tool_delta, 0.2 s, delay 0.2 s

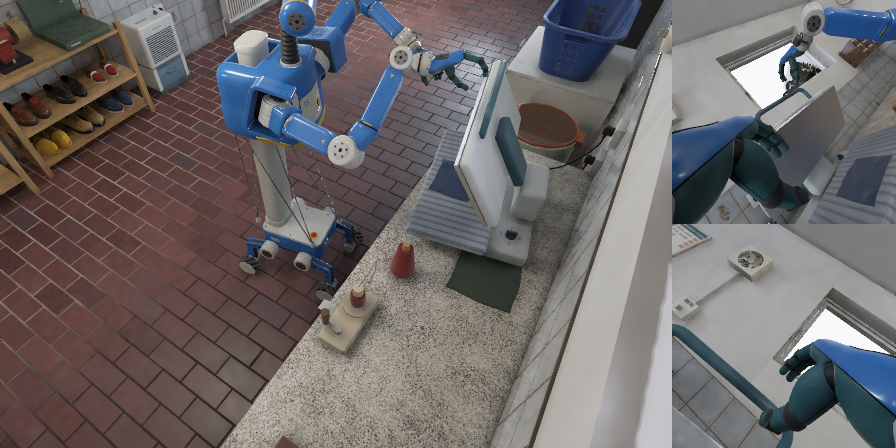R 403 701 1131, 77 59 -26, 55 -81 -19, 57, tips 15 11 125, 21 83 125, 4 83 126. L 361 918 1480, 34 70 -62, -35 71 61, 58, tips 15 -10 124, 21 -83 125, 4 -83 125. Base. Camera 1256, -1 77 63, 100 1 0

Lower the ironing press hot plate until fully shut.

R499508522498499500500t500499500m500499500 L500500500500500500501t500500500i501500500 B500500500
